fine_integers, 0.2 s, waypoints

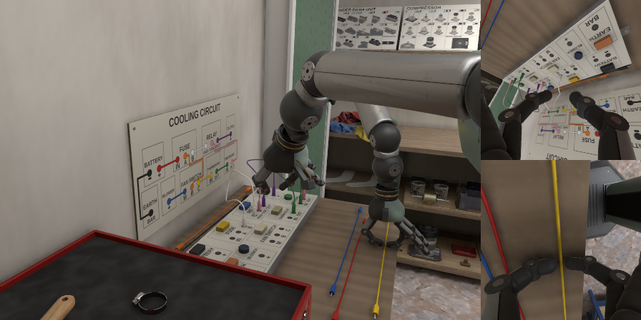R 283 -7 1, -8 0 -100, -99 9 8, 8, tips 0 -14 128, 23 103 129, 0 12 130, -23 103 129. L 548 237 236, 28 -47 -83, 78 62 -9, 23, tips 0 21 145, 23 -102 130, 0 -20 147, -23 -102 129. Base. Camera 381 1023 544, 29 -91 -29, -95 -30 1
28278,-707,96,20819,-22714,-872,837,0,-1412,12847,2303,10255,12900,0,1195,13034,-2303,10258,12895,54812,23715,23579,11033,23825,-4465,2337,0,2119,14490,2303,-10218,12955,0,-1988,14690,-2303,-10224,12913,0,0,0

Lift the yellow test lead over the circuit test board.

28256,-641,-95,20713,-22827,-888,0,0,-915,12877,2303,10225,12948,0,588,13039,-2303,10178,12893,54918,23773,23640,11029,23828,-4470,2311,0,2153,14439,2303,-10189,12967,0,-2013,14698,-2303,-10230,12905,21,6,-1
